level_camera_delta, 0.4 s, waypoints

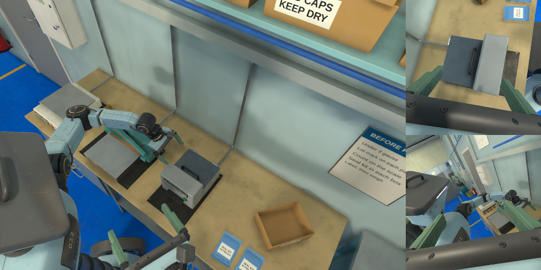R -112 558 175, -58 13 80, 81 21 55, 110. L -102 1030 652, 50 85 -13, -56 21 -80, 109. Camera 2078, 3 81 59, 100 -3 0

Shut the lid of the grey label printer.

R500500500 L490486495503501495501
